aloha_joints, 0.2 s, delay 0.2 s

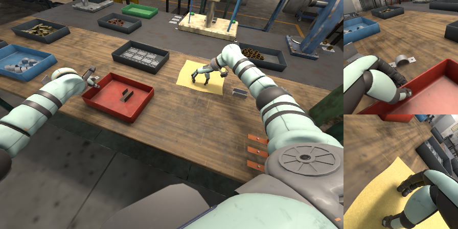R joints 48 58 -24 52 118 -82 -36, 587 -443 12, 1 0 -100, 69 72 1, 51, tips 12 7 104, 18 70 105, 3 70 105. L joints 72 25 -53 56 50 -60 110, 723 70 38, 26 -51 -82, -85 -52 5, 0, tips 13 -31 105, 17 -44 105, 3 -43 105. Torso joints 239. Camera 130 -34 495, 52 -29 -80, -42 -91 5
[1.251, 0.440, -0.923, 0.976, 0.874, -1.044, 1.926, 0.00, 0.013, -0.031, 0.105, 0.017, -0.044, 0.105, 0.003, -0.043, 0.105, 0.846, 1.015, -0.413, 0.904, 2.058, -1.438, -0.632, 0.63, 0.012, 0.007, 0.104, 0.018, 0.070, 0.105, 0.003, 0.070, 0.105, 0.239]

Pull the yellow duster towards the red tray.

[1.290, 0.419, -0.912, 0.817, 0.920, -0.947, 1.782, 0.02, 0.013, -0.030, 0.105, 0.017, -0.045, 0.105, 0.003, -0.044, 0.105, 0.845, 1.006, -0.412, 0.887, 2.057, -1.434, -0.648, 0.61, 0.013, 0.010, 0.104, 0.018, 0.070, 0.105, 0.004, 0.072, 0.106, 0.239]
